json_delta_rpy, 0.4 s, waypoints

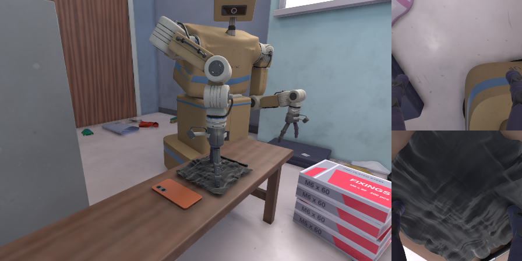R 515 -372 332, 0 0 -100, -86 51 0, 126, tips 0 -78 145, 0 77 146. L 341 280 272, -6 0 -100, 0 -100 0, 126, tips 0 75 146, 0 -74 147. Camera 980 -738 646, -81 51 -29, 53 85 1

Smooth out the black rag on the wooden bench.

{"right": {"position": {"x": -3.7, "y": -8.9, "z": 49.0}, "rotation": {"roll": -0.2, "pitch": 0.0, "yaw": -0.1}, "thumb": {"thumb_x": 0.0, "thumb_y": 2.9, "thumb_z": 1.4}, "index": {"index_x": 0.0, "index_y": -2.6, "index_z": 0.9}}, "left": {"position": {"x": -0.1, "y": -0.1, "z": 0.3}}}
